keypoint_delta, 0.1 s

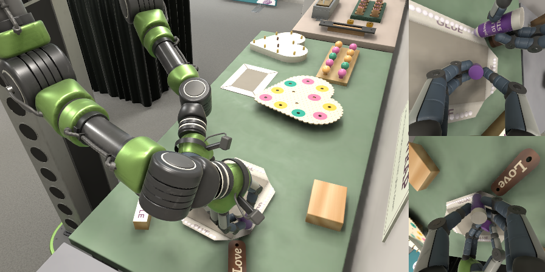R 55 537 399, 27 94 21, -73 34 -59, 13, tips 0 -16 145, 12 15 146, -12 14 146. L -1 573 456, 30 74 -60, -48 -43 -77, 15, tips 0 16 145, 12 -16 146, -12 -15 146. Base. Camera 601, -2 65 76, 100 3 0

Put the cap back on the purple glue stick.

R490488483489504492508495507t500521491i500478489m500484493 L501501500505507512492495490t500484493i500513495m500510497 B500500500
